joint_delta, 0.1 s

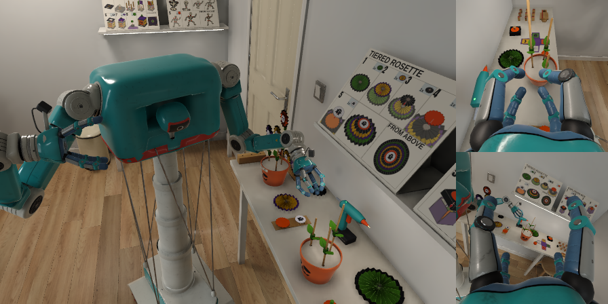R joints 18 44 32 120 -57 82 -97, 350 -296 577, 25 96 -7, 89 -26 -37, 126, tips 0 -73 123, 72 0 123, 0 72 123, -72 0 123. L joints 3 11 12 115 -147 64 -68, 504 334 252, 83 -23 -51, 14 -80 59, 35, tips 0 24 123, 24 0 123, 0 -24 123, -24 0 123. Torso joints 609. Base. Camera 1057 -426 953, -70 49 -52, 57 82 1

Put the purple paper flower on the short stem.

L410505523595537479495501t500500500i500500500m500500500r499500500 B500500500
